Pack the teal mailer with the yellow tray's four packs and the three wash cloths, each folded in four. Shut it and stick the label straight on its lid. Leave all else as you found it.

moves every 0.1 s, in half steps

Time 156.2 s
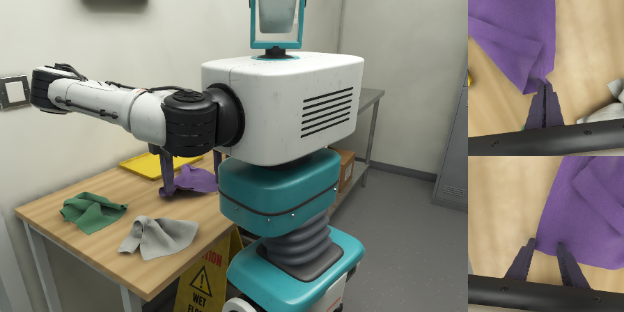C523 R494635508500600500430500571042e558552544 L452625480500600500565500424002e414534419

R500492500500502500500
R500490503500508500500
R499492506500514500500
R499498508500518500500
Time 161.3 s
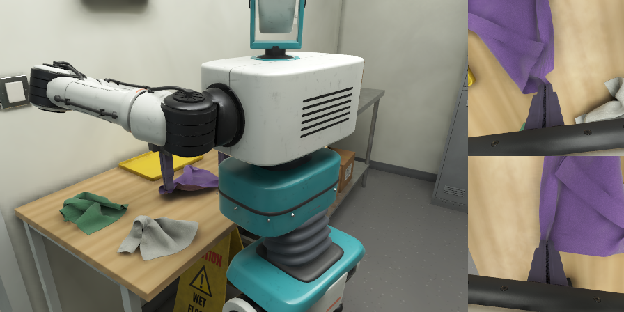C523 R494631510500600500441500581002e560552544 L452621479500600500565500424002e414533418

R500438503 L501458492
R501432502499498498500 L502452490
R503434500499496498500 L504450489500498500500
R503434500500492500500 L510448487500494500500
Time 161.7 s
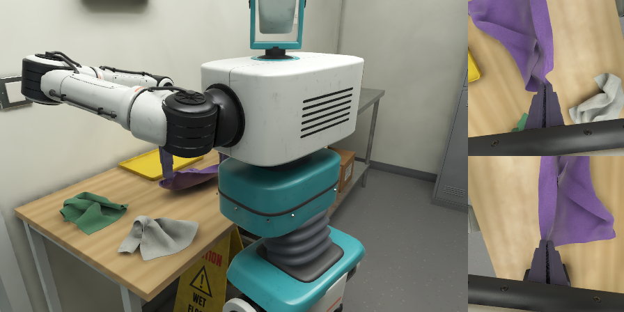C523 R494616510500600500439500579002e561544545 L453611477500600501566501425002e413529415

R506434498500490500500 L512448483498492501500e503464488
R510434497500488500500 L518446478497492500500
R512436496502486499500 L521446475499490498500
R511438494500486497500 L524446476499488498500
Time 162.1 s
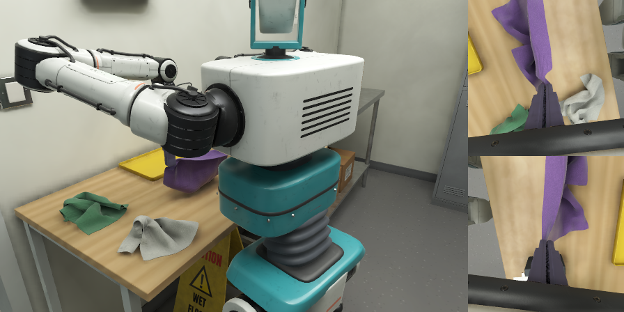C523 R496602510500600500432500573002e563538545 L457598472500600501571500429002e414521412

R511438494499484498500 L524444473497488500500
R513438494500484500500e512466498 L526444472500488500500
R517438492500486500500 L529446472500490500500
R521438488500486500500 L530448471497490500500
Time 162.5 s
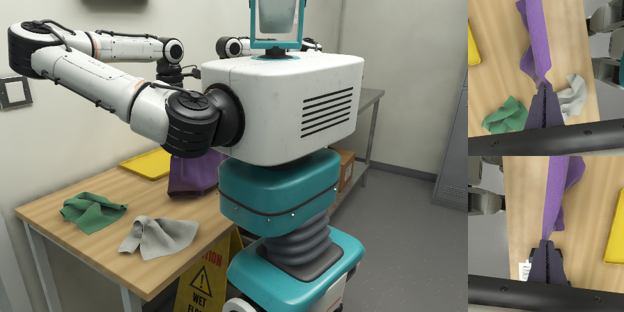C523 R499588508500600500424500565002e564531545 L463586466500600501577501436002e415515408

R523440487500488500500 L532450472497490500500e512464490
R526444484499490498500 L536452471500492500500
R531448481499492498500 L539454472500494500500
R531454481502494499500 L540458470499494498500
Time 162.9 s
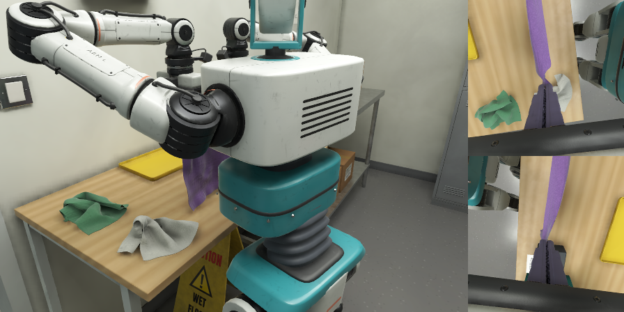C523 R505577505500600500420500560002e567525544 L470577460499600501580501440002e418507406

R527460483502494499500 L539460472499494498500
R521468488 L532466477
R515476490499496498500 L523476484497496500500
R509488495 L511488491
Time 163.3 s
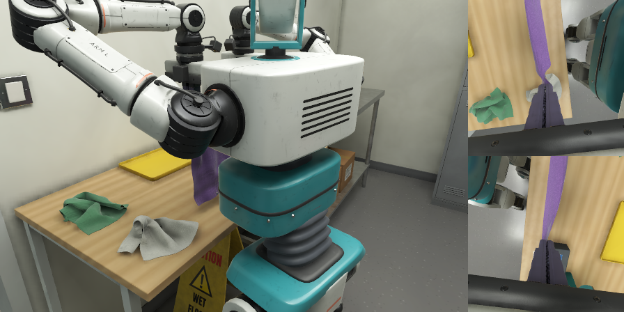C523 R510569501500600500418500557002e569522543 L477569455500600500582500443002e421502406

hold
hold
L500500500
hold
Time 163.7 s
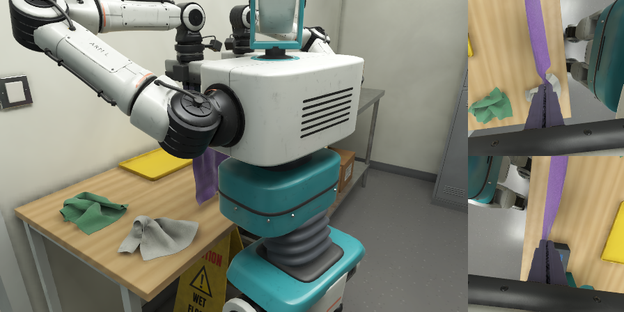C523 R510569501500600500418500557002e569522543 L477569455500600499582500443002e421502406

hold
hold
hold
hold
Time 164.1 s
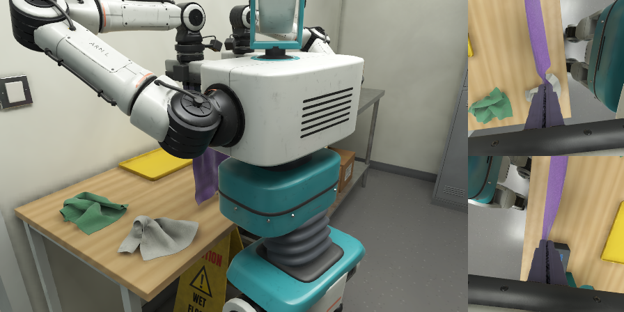C523 R510569501500600500418500557002e569522543 L477569455500600499582500443002e421502406

R498512501 L499512498
R497524503 L497526500
R495538504e504512505 L493540503e493510501
R491548508 L489548506
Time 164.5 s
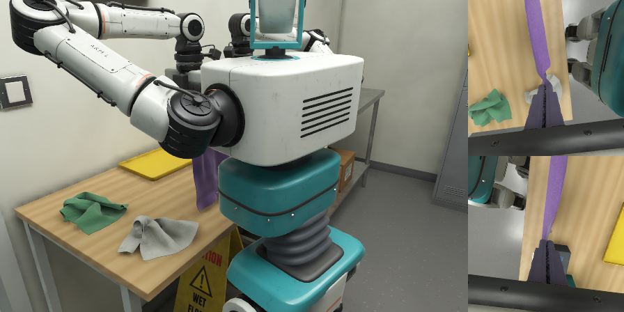C523 R509575502501600500418501557002e569524544 L476575455500600499582500443002e420504407

R486550511 L485550510
R478548515 L477548513
R472542520 L470542517
R466538522 L465538520
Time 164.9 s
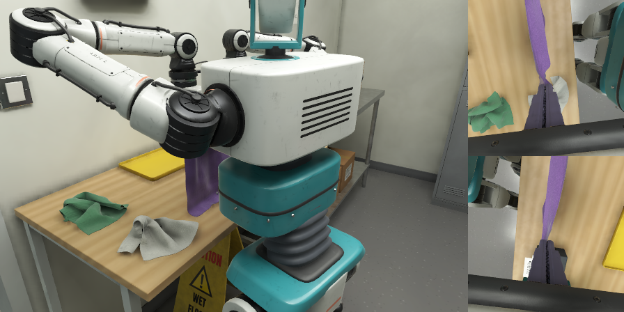C523 R505584505501600499418501557002e567529545 L472584458500600499582499443002e417509408

R466536525 L465536523
R464536526 L463536524
R463534524501500502500 L463536524
R463534524 L462534526e492518499
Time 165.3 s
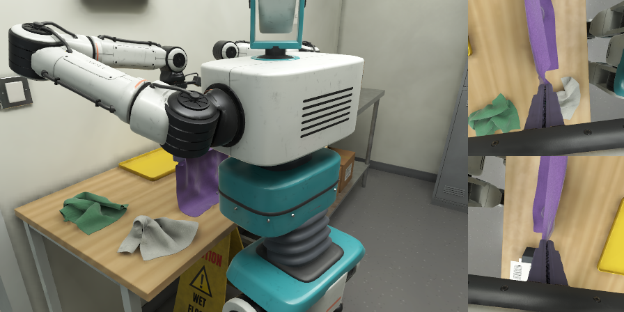C523 R497592510501600499418501557002e563534545 L465592463500600499582499443002e415515408

R464534526 L462534526e494516502
R464534526 L463534524
R464532526 L463534524
R463534524 L462534523
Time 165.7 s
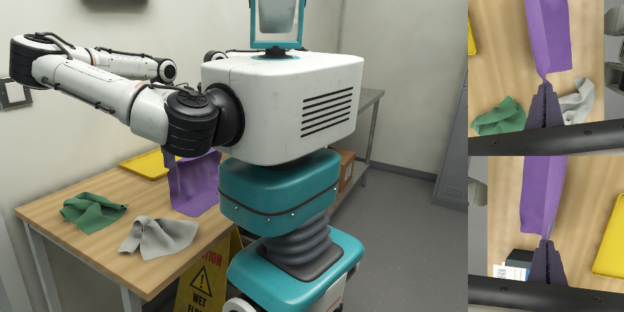C523 R488601516500600499418501557002e558537545 L456601469500600499582499443002e413520409

R463532524e479510496 L462532523
R466534525e475508494 L462534526
R464532526 L463534524
R464534526 L463534524501500502500
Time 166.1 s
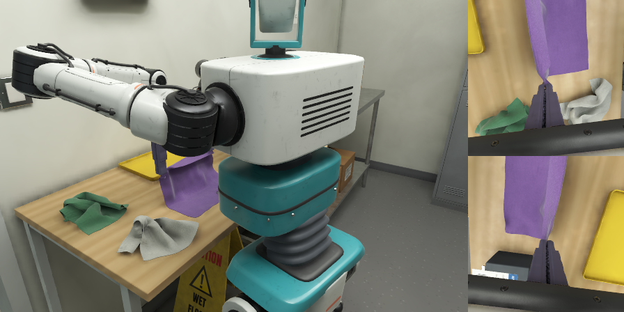C523 R481607521500600500418501557002e553540544 L449607474500600499582499443002e412524411

R463534524 L463534524
R464532526 L462534526
R464532526 L463534524
R463534524 L463534524
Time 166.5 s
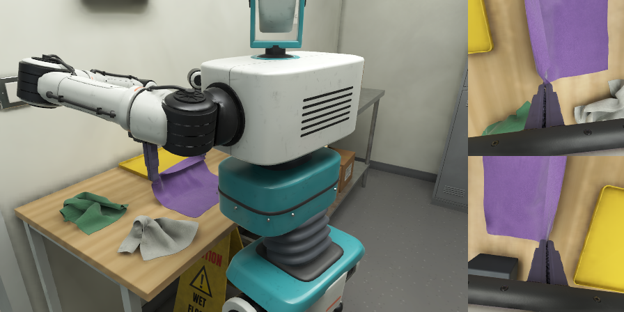C523 R472616527500600499418501557002e547544542 L440616480500600499582500443002e412530413

R463534524 L462534526e503516513
R466534525 L463534524e503518513
R466532525 L463532524e503518513
R466532525 L465532523
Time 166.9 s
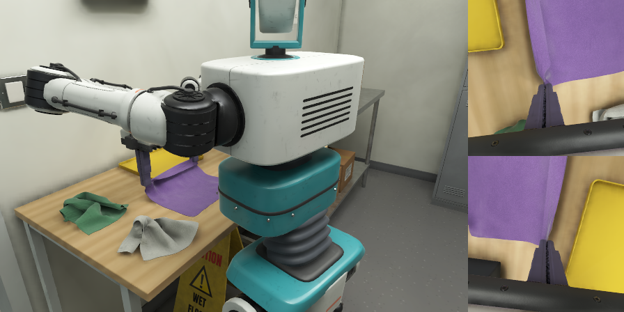C523 R465623533500600499418501557002e540548539 L432623486500600499582500443002e413534416

R471526521 L469526519
R480518513 L477520513
R491510508 L488510507
hold
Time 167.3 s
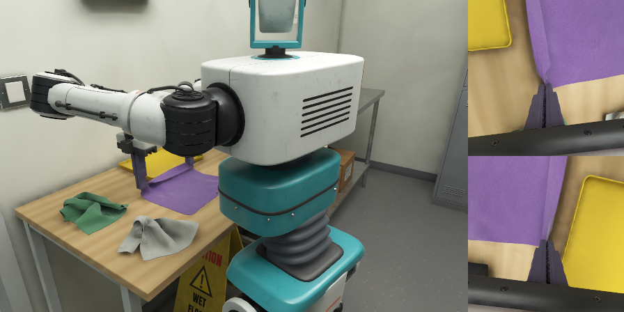C523 R461627535500600500418500557002e536550537 L429627488500600500582500443002e414537418

hold
hold
R503490497 L503490497
R507480497500498500500 L506480495
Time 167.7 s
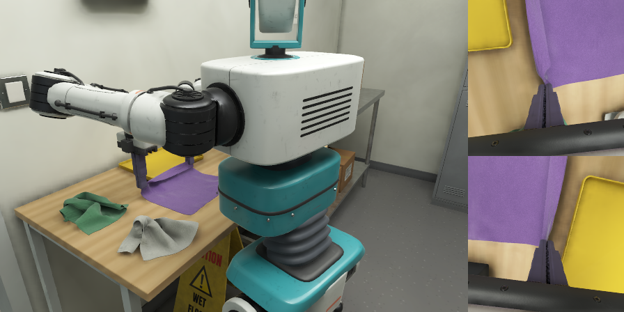C523 R461626535500600500418500557002e536550537 L429625488500600500582500443002e413537418

R511470494500494500500 L509468492
R514464492500494500500 L514462492
R518462491502496499500e512474508 L518460488
R522464490 L523462487
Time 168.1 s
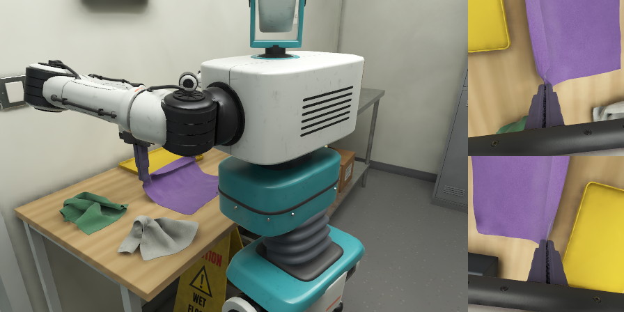C523 R465618533500600501416499554002e539546539 L432617486500600500582500443002e413533416

R524468486 L526466484
R527470486 L527470483
R529474485 L529472482e500478487
R532478482 L532476479e501478489
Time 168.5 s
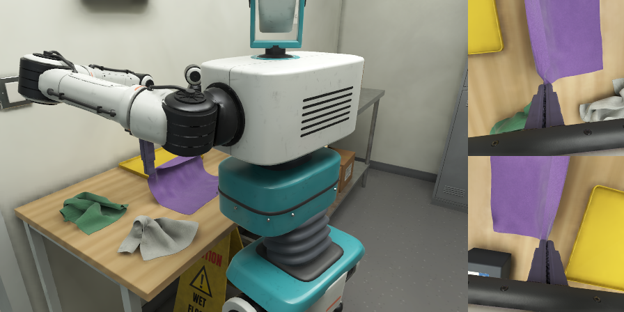C523 R471612529500600501416499554002e544543541 L439611482500600500582501443002e413528414

R533484481 L537484478e501484492
R535492480 L538492477
R538500480499500498500e527494509 L538500477
R538508480e530496509 L537506478
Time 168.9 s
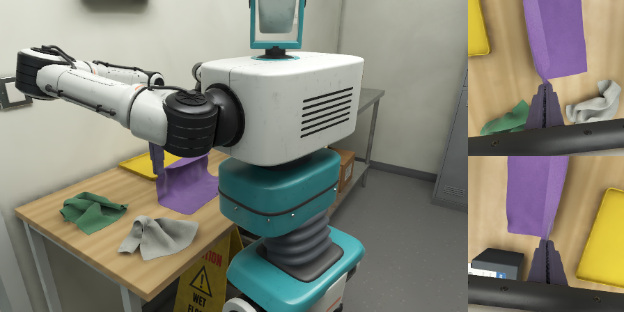C523 R478610525500600500416500554002e551542543 L447609477500600500582500443002e413526413

R535514480 L537514478
R532518482 L535520477
R530522483 L532524479
R530528483 L529528482
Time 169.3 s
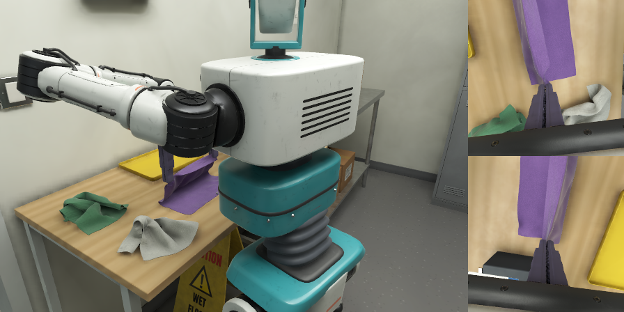C523 R485614521500600500416500554002e556543544 L455614473500600500582500443002e413527413

R527532486 L527532483
R523534487 L524534486
R520538489 L523538487
R518538491 L518540488e502514512
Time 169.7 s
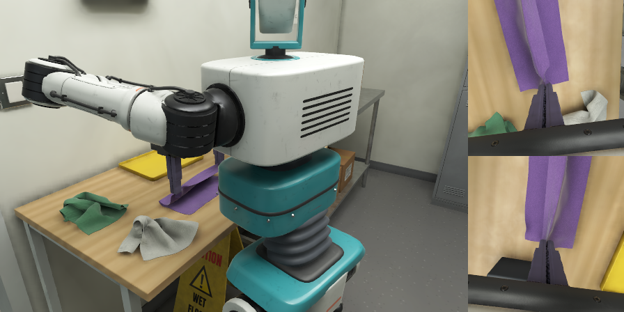C523 R490622518500600500416500554002e560547545 L460622470500600500582500443002e413530416

R517540492 L517540489e503514513
R514538492 L514540492e502518512
R511532494 L511534494
R506524498 L506524495
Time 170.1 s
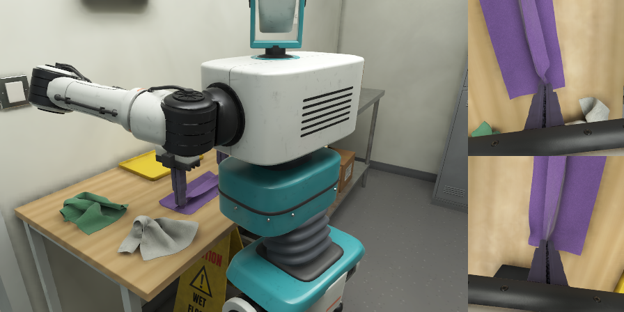C523 R493630516500600500416500554002e561550545 L463630468500600500582500443002e414534418

R504512499 L503512497
hold
hold
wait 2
R498502501 L497502500
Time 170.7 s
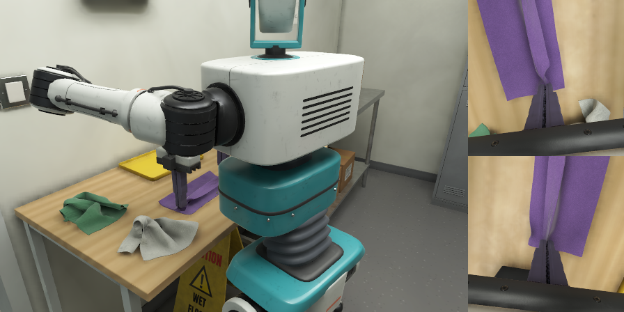C523 R493631516500600500416500554002e562551545 L463631468500600500582500443002e414535419

R498506501 L497506500
R498510501 L500510500
R500512503 L500510500
R500512503 L497512500
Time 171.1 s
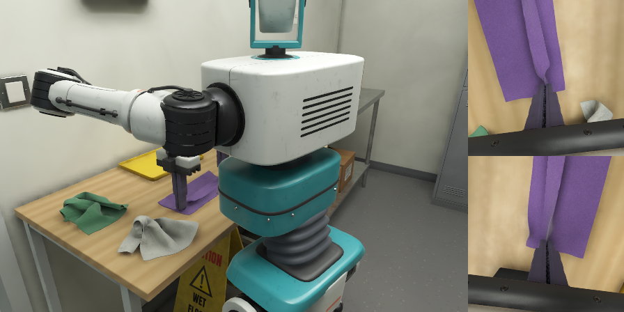C523 R493633516500600500416500554002e561552545 L463633468500600500582500443002e414536419

R498512501 L497512500
R498510501 L499510498
R501508502 L500508500
R501504502
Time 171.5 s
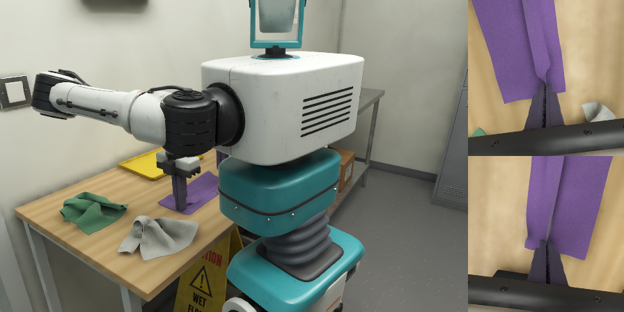C523 R493635516500600500416500554002e561553544 L463634468500600500582500443002e414537419

hold
hold
R503502500500500500510 L500504497500500500510
R506502498500500500512 L502504496
R507502497 L505504496
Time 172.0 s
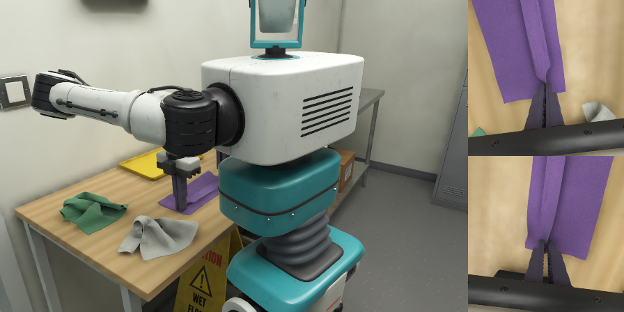C523 R493635516500600500416500554014e562553545 L463634468499600500582501443009e414537419

R507502497500500500512 L506504495499500498516
R506502495 L506504495
R506502495500500500506 L506504495500500500505
R506502495 L508504494
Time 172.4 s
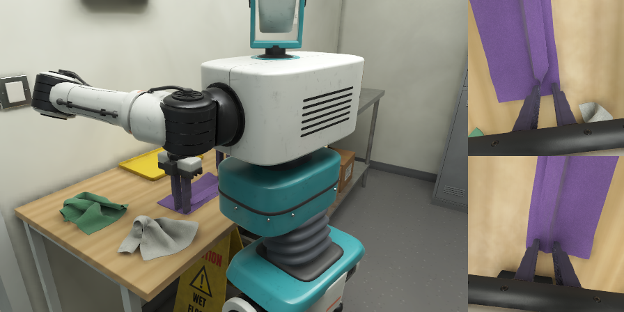C523 R494635515499600500416499554026e563553545 L464634467499600500582501443023e414537419

R506502495499498498506 L506504495499500498505
R506502495 L506504495
R507502497500500500506 L506504495499500498505
R509502495 L508504494
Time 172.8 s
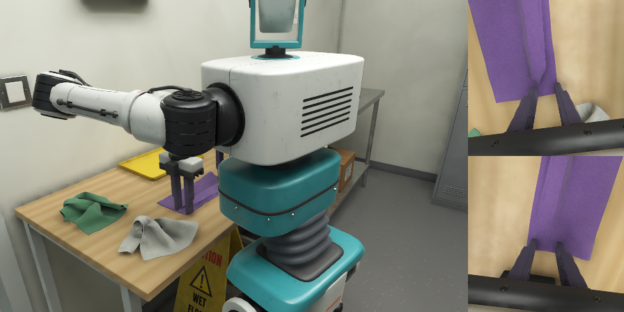C523 R496635515499600500416499554037e563553545 L465634466500600500582500443033e414537420

R506502495500500500506 L506504495500500500505
R506502495 L506504495
R506502495499500498507 L506504495499500498506
R507502497 L508502494
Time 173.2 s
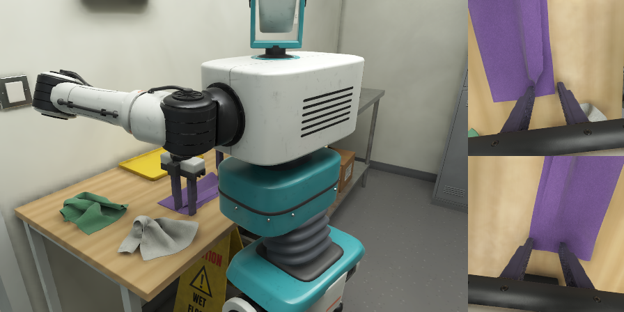C523 R497635514500600500416500554050e564553545 L466634465499600501582501443045e414538420

R507502497 L505504493
hold
hold
hold
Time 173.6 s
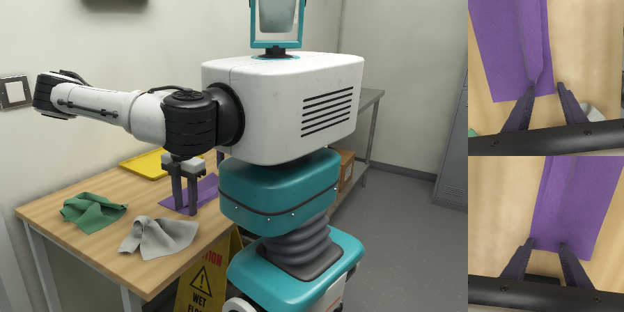C523 R498635513500600500416500554050e565553545 L467634465500600501582501443045e414538420

L502494499
L502486499
L498474501
L499466506500500500490
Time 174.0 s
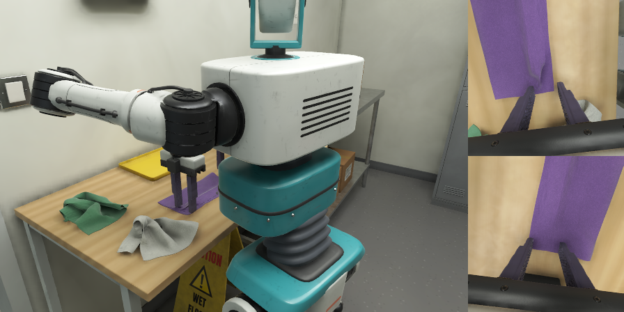C523 R498635513500600500416500554050e565553545 L467630465500600500582500443044e414536419

L501470517e505478506
L504480525500500500485e512482518
Re494494499 L503486523e510492515
L502490519
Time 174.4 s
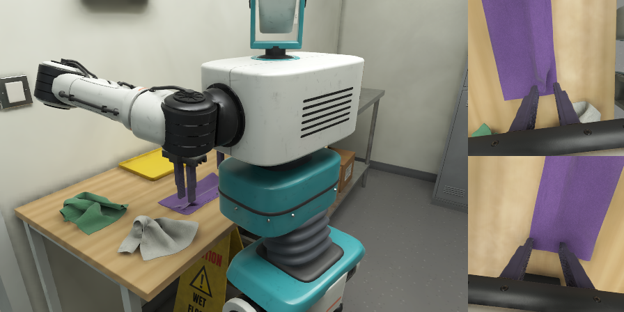C523 R498635513500600500416500554050e565553545 L467626469500600500582500443029e415532421

R500502497
hold
hold
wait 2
L494504499500500500496
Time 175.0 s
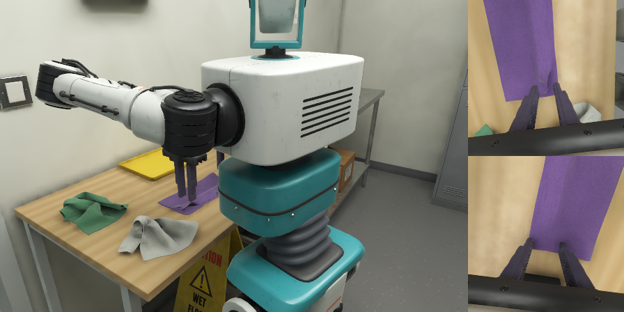C523 R498635513500600500416500554050e565552545 L467626470500600500582500443029e416532422

L489510499500500500487
L485516497
L482520497500500500484
L484520500
